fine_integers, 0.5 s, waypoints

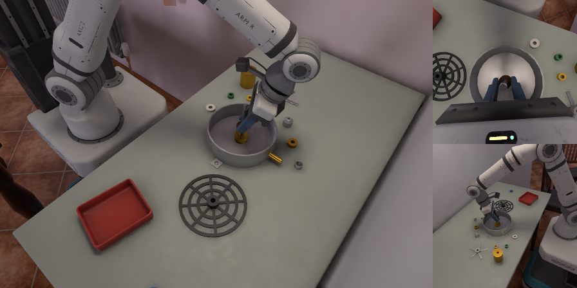R 451 208 70, -37 -21 -91, -48 88 0, 27. Camera 719 -205 604, -40 47 -79, 75 66 1
45059,20826,7003,6778,-26332,1558,2686

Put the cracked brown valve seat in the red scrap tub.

44943,20422,16037,6774,-26316,1564,1918
